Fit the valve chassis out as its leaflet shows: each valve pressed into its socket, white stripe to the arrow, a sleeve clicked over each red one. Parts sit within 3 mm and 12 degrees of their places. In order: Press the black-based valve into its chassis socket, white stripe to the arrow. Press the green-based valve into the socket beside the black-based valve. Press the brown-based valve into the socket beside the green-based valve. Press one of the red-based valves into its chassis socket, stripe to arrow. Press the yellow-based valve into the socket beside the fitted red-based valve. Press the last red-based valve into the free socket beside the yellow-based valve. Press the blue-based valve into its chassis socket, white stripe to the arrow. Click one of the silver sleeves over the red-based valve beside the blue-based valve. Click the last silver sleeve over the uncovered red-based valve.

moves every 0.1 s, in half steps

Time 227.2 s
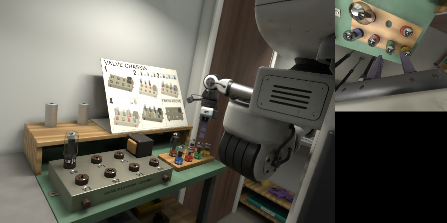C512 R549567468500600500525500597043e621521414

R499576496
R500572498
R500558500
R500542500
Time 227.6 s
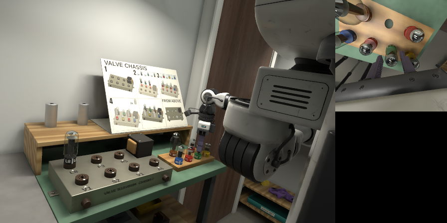C512 R549583467500600500525500597043e622528414

R500524500
hold
R498502500
R498500500500500500460
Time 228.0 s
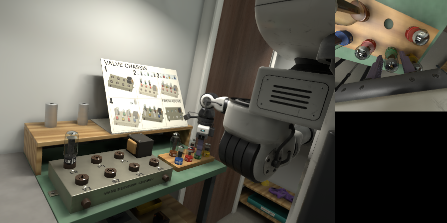C512 R549586467500600500525500597043e622529414

R500500500500500500460
R500500500500500500460
hold
R500500500500500500471
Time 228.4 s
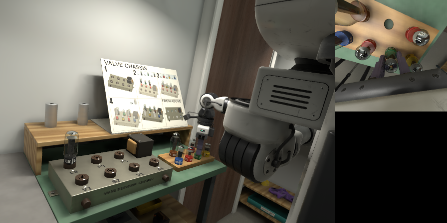C512 R549586467500600500525500597029e622529414

hold
hold
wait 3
R500482500
R500462500
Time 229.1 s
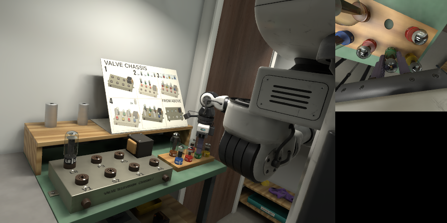C512 R549584467500600500525500597029e622529414

R500430500
R499404498498498500500
R491392488498492500500
R480394473500482500500
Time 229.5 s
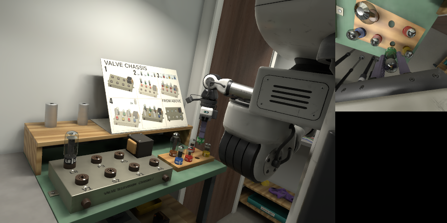C512 R548567466500600500522500597029e621520414

R466410453500468500500
R450428435500456500500
R436450423500446500500
R427468417500442500500e474464513
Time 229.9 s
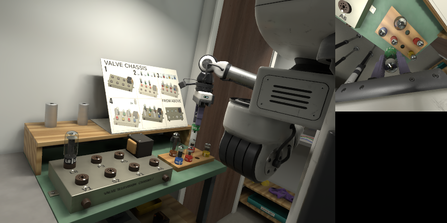C512 R536550452500600501487499599029e617513415

R421484418498438501500e467464519
R416494421498438501500
R411502426498438500500
R408506429500438500500
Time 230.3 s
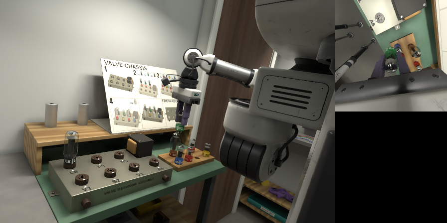C512 R521549437500600500449500586029e608507422

R405508433500438502500
R402510436500438502500
R398512443500438500500
R397514449500438500500
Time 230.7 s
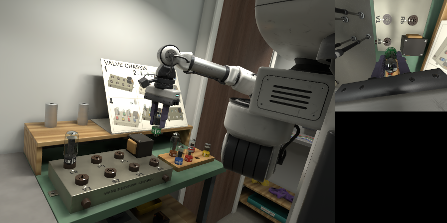C512 R497551422501600500413500549029e588507435

R396516453500438502500
R395518459500438502500
R392520462500438502500
R390522468500440500500
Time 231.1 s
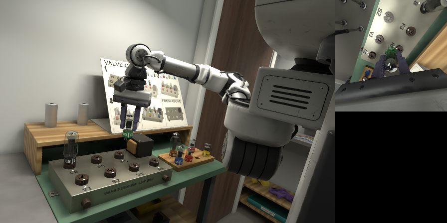C512 R475555414500600500400500505029e562509444

R395522475500442500500
R404520480500448502500
R433520488500464502500
R464518496501480502500
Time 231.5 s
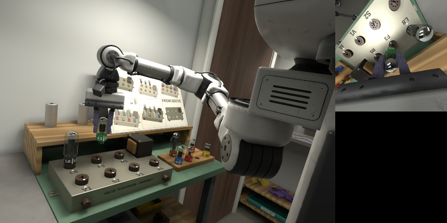C512 R457560410500600499404500473029e541513445

R488510499
hold
hold
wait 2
R500500502
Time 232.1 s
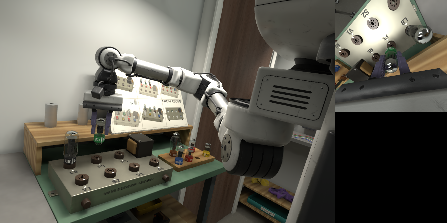C512 R456561410500600500404500472029e539514445

hold
hold
R502498500
hold
hold
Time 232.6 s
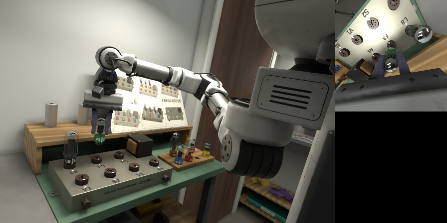C512 R457560410500600500404499472029e540514445

R498526501
R496552501500500498500
R498554501
R500542500
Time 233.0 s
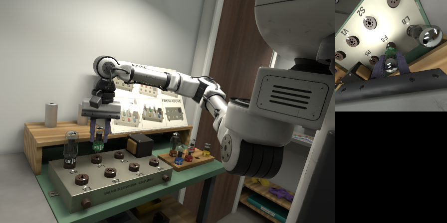C512 R456568411501600500404501472029e539518446

R500532500
R500528500
R500530500
R502530500
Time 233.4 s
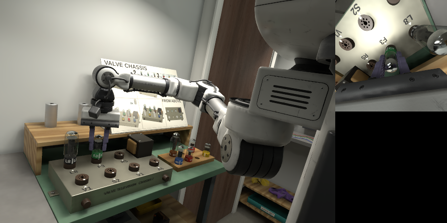C512 R456575411500600500404500472029e539521446

R502528500
R502534500
hold
hold
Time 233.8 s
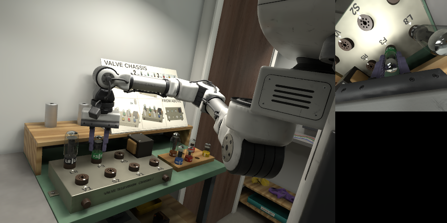C512 R456575411500600500404500472029e539521446

R500516500
R500498500
R500494500
hold
hold
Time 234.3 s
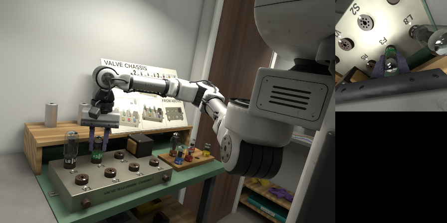C512 R456575411500600500404500472029e539521446

R500494500500500500514
hold
hold
hold
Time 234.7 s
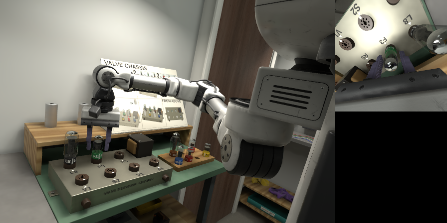C512 R456574411500600500404500472043e539520446

hold
hold
R500492500
R500476500
R504454501
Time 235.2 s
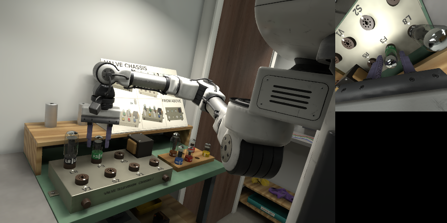C512 R456570411500600500404500472043e539519446

R509432506
R522428520500502500514
R543442535500506500500
R564468552500508498500
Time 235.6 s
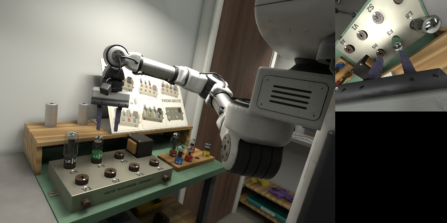C512 R462557416500600500403500474043e545513445

R577490565500508498500
R584506571500510500500
R586512571500510500500
R586512570500510500500e600510486
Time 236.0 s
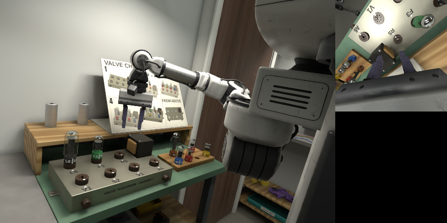C512 R480558431500600500402500481044e565516445

R586512571500510498500e603482473
R586512571500510498500e594484469
R586512571500510500500e585504471
R586514571500510500500
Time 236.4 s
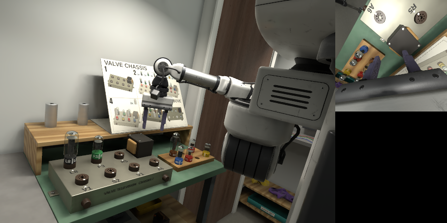C512 R499561446500600500401500488057e586516439

R586514571500510498500
R584514569500510498500
R581512566500510500500
R569510557500508500500
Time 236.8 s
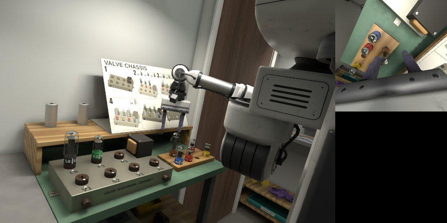C512 R516563460500600499400500496057e600520433

R550508540500506498500
R528504523
R512502509
R501500502
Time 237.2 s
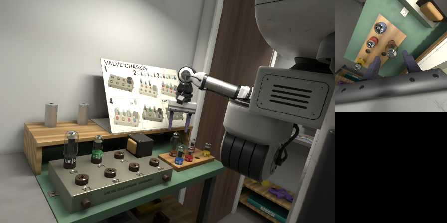C512 R522564464501600499400501497057e604521431

hold
R498500500
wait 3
R499500498
hold
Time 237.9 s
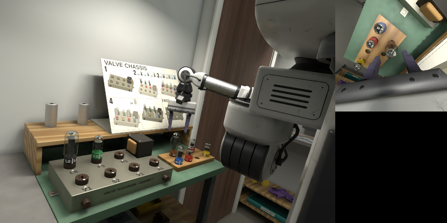C512 R521564464501600500400501497057e603521431

hold
hold
R501512504501500502500
R502528509
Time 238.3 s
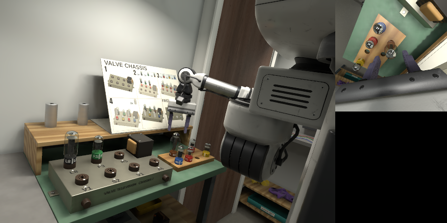C512 R521566464500600500400500497057e604522431

R503554507
R501572502
R500578500
R500568500
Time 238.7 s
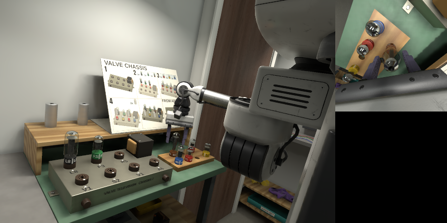C512 R521580465500600500400500497057e605529431

R500552500
R500534500
R500516500
hold
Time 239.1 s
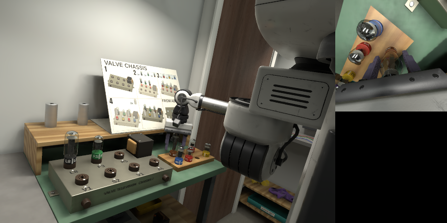C512 R521587465500600500400500497057e605533431

hold
R500500500500500500460
R500500500500500500460
R500500500500500500460
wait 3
R500500500500500500460
R500500500500500500490
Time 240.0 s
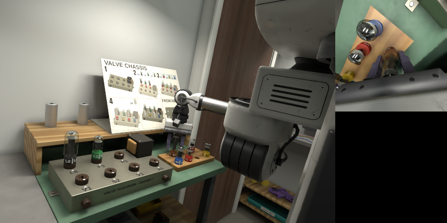C512 R521587465500600500400500497042e605533431

R500500500500500500490
R500500500500500500490
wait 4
R500482500
R500460500
R502430500
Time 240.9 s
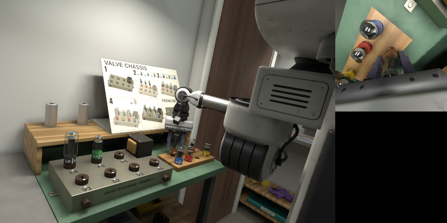C512 R521583465500600500400500497042e605531431

R499406498
R492390492500502500500
R479390483500504500500e478422497
R460400468500508500500e466408496
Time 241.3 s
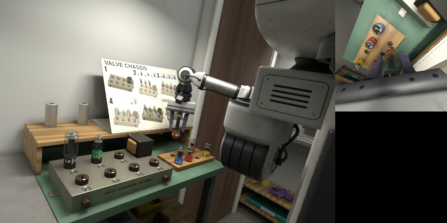C512 R520564464499600500400499498042e603518430

R443414454498512500500e457418500
R429432442498514500500e446444512
R420448436500516500500e440466521
R415462433500518500500
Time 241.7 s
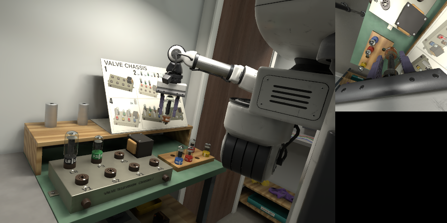C512 R505546452500600500400500509042e592505432

R412472430500518500500
R410482428500518502500
R411492426500518502500e419486522
R414510429498518501500e412518533
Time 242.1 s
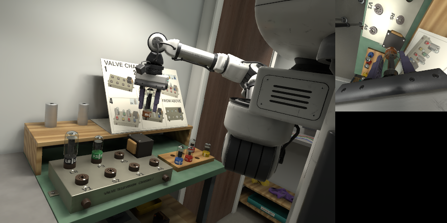C512 R487542437500600501403500522042e576499436

R417528433498516501500e415522529
R434552448500514500500
R455568465502510500500
R477564482
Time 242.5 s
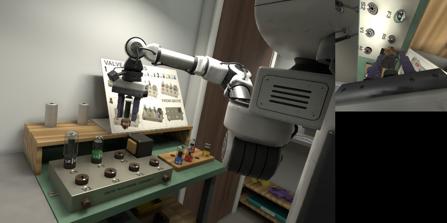C512 R472552426501600501405501532042e561502441

R491548494
R500526500
hold
hold
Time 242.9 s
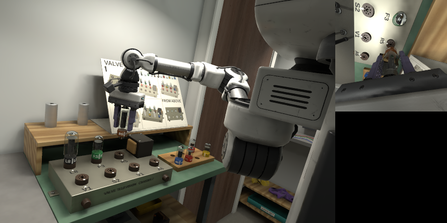C512 R471558425500600500405500533042e560505442

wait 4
R500498502
hold
hold
hold
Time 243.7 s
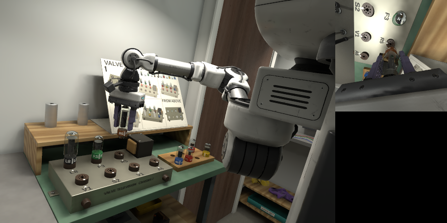C512 R471558425500600500405500533042e560505442

R502536499498500500500
R503570497
R501568496
R499546498
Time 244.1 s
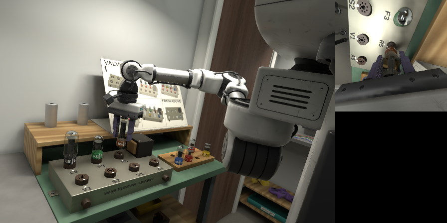C512 R472567425500600500405501533042e560510444

R500532500
R500528500
R500528500
R500530500
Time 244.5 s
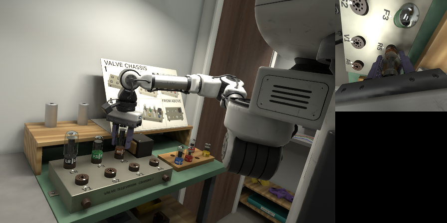C512 R472574425500600500405500533042e560512445

R502528500
R502532500
hold
hold
R502514499
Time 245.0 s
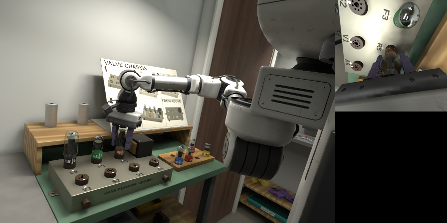C512 R472575425500600500405500533042e559513445

R500498498
R500494498
hold
hold
R502494499500500500515
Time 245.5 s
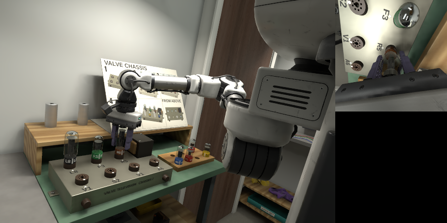C512 R471575425500600500405500533042e560513445

hold
hold
hold
R500494502
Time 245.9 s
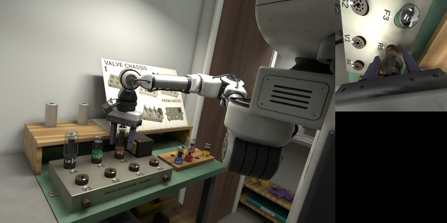C512 R472574424500600500405500533057e560512445

R500478502
R500452500
R500424500
R505412505
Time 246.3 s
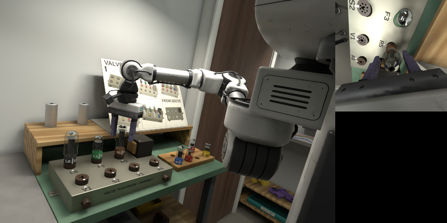C512 R472565425500600500405500533057e560508443

R514418511
R531440526500502500484
R552466543
R568492559
